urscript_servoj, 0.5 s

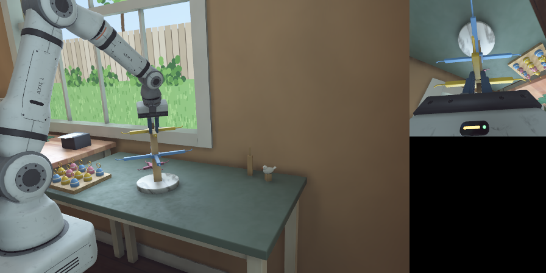R joints 4 16 110 27 41 -67, 592 30 250, 29 28 -91, -70 71 0, 13. Torso joints 415. Camera -278 -691 487, 84 48 -24, 48 -88 -5
servoj([0.0710, 0.2753, 1.9190, 0.4794, 0.7169, -1.1745])
rq_move(225)
set_torso([0.415])

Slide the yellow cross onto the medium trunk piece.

servoj([0.0703, 0.2765, 1.9183, 0.4782, 0.7167, -1.1732])
rq_move(176)
